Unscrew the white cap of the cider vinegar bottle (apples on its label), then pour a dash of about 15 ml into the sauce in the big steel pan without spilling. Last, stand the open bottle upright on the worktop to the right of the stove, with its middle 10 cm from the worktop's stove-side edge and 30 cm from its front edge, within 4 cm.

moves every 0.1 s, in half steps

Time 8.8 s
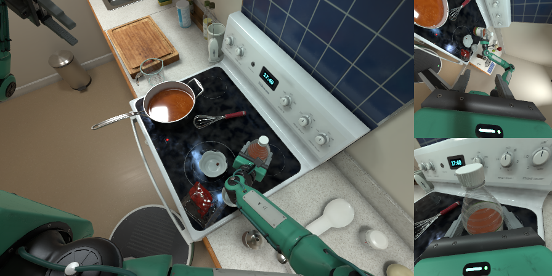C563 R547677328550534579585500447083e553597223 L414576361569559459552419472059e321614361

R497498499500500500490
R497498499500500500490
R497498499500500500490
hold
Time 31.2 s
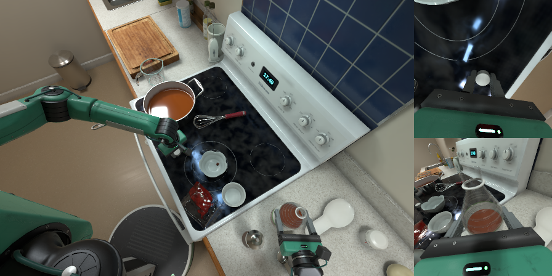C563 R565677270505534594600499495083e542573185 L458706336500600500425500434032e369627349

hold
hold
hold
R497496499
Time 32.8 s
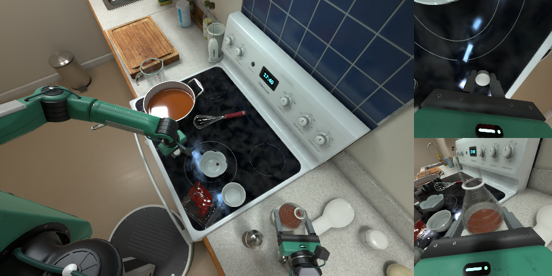C563 R565679270505534594600499495083e544574189 L458706336500600500425500434032e369627349

hold
R496498499500500500527 L497498499500500500528
hold
hold
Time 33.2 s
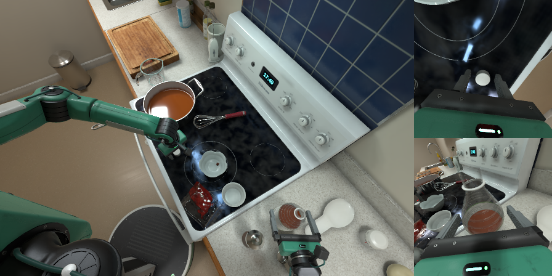C563 R565679270505534594600499495110e544574189 L458706336500600500425500434060e369627349

hold
R499496496 L497496499
R496490482 L497480499
R496480463 L497458499
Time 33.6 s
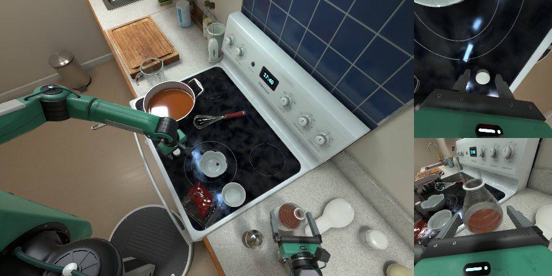C563 R565678268505534594600499495110e543573188 L458705336500600500425500434060e369626349

R494468441 L495432498501500497500
R492458424498500501500 L492414494502500495500
R493444426490500501500 L487412492507500485500
R494434441481500500500 L479420488513500476500
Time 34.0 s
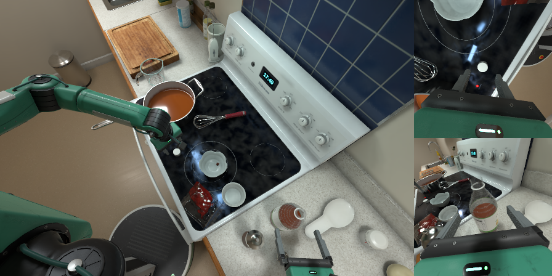C563 R565668253505539592600500495110e537563180 L457687335508600504425509435060e365620354

R494428458473500501500 L474426488513500472500
R495428468469500502500 L475428490515500471500
R496442478473500503500e467418503 L477436489513500472500
R498458484482500502500 L481440488512500474500
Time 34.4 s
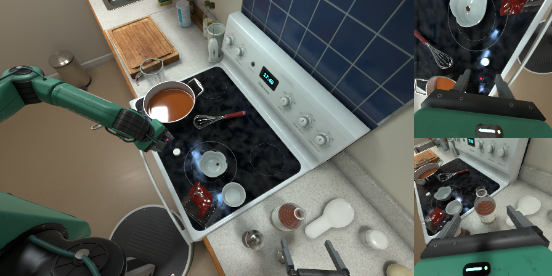C563 R564655247505557582600500494110e528543176 L452672333528595515429531437060e352616359

R499476490490500501500 L485450488512500479500e469482513
L488460489509500484500e478486510
L491476493506500492500
hold
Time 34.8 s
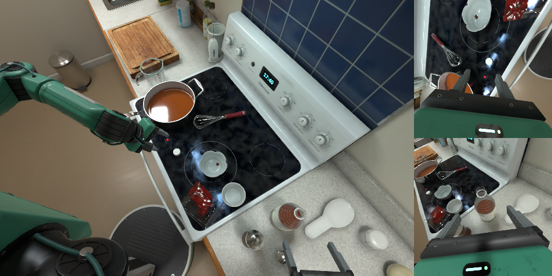C563 R564653246504559581600501494110e526539178 L450665331537591521433541439060e347613361

hold
hold
hold
hold
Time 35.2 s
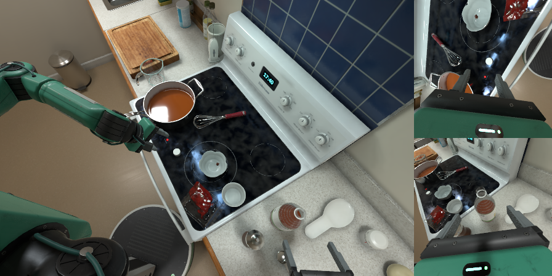C563 R564653246504559581600500494110e526539177 L450665331537591521433541439060e347613361

hold
hold
hold
hold
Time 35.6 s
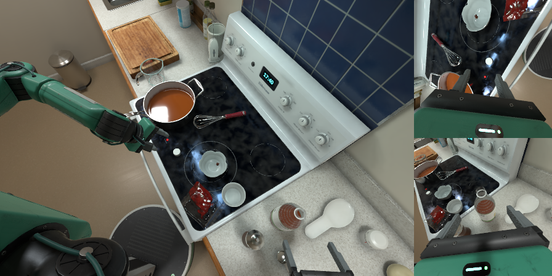C563 R564653246504559581600500494110e526539177 L450665331537591521433541439060e347613361

hold
hold
hold
hold
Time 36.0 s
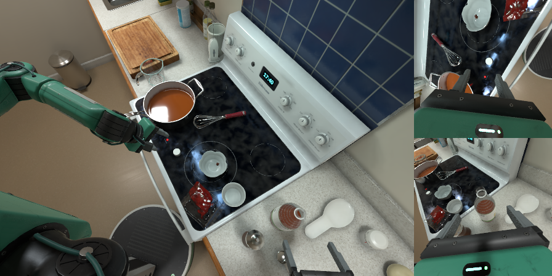C563 R564653246504559581600500494110e526539177 L450665331537591521433541439060e347613361

hold
hold
hold
hold
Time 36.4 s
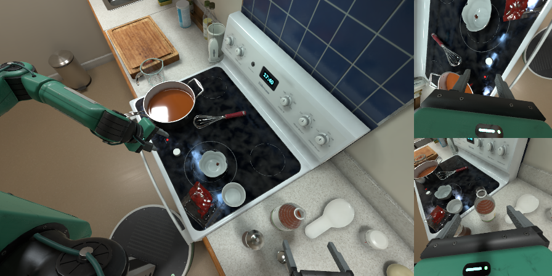C563 R564653246504559581600500494110e526539177 L450665331537591521433541439060e347613361

done
